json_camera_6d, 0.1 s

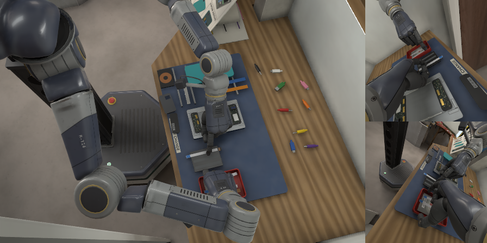R 77 204 862, -4 45 89, -19 -88 44, 46, tips 15 9 119, 14 97 122, 6 44 74, -10 40 66, -22 39 60. L 79 38 952, -10 47 88, -21 -87 44, 0, tips 33 -78 95, 29 -110 121, 5 -40 64, -10 -37 59, -22 -37 54. Base. Camera 920, -4 -37 -93
{"right": {"position": [0.077, 0.204, 0.862], "rotation": [-0.981, 0.156, -0.118, -0.192, -0.879, 0.437], "gripper": 0.046, "thumb": [0.015, 0.009, 0.119], "index": [0.014, 0.097, 0.122], "middle": [0.006, 0.044, 0.074], "ring": [-0.010, 0.040, 0.066], "little": [-0.022, 0.039, 0.060]}, "left": {"position": [0.079, 0.038, 0.952], "rotation": [-0.972, 0.143, -0.189, -0.214, -0.873, 0.439], "gripper": 0.000, "thumb": [0.033, -0.078, 0.095], "index": [0.029, -0.110, 0.121], "middle": [0.005, -0.040, 0.064], "ring": [-0.010, -0.037, 0.059], "little": [-0.022, -0.037, 0.054]}, "base": [0.000, 0.000, 0.000]}

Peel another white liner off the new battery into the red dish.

{"right": {"position": [0.080, 0.210, 0.861], "rotation": [-0.981, 0.151, -0.118, -0.190, -0.861, 0.471], "gripper": 0.047, "thumb": [0.015, 0.005, 0.122], "index": [0.015, 0.089, 0.124], "middle": [0.006, 0.044, 0.074], "ring": [-0.010, 0.040, 0.065], "little": [-0.021, 0.039, 0.059]}, "left": {"position": [0.078, 0.038, 0.959], "rotation": [-0.972, 0.147, -0.186, -0.213, -0.885, 0.414], "gripper": 0.000, "thumb": [0.033, -0.078, 0.095], "index": [0.027, -0.103, 0.124], "middle": [0.005, -0.041, 0.064], "ring": [-0.010, -0.038, 0.059], "little": [-0.022, -0.037, 0.055]}, "base": [0.000, 0.000, 0.000]}
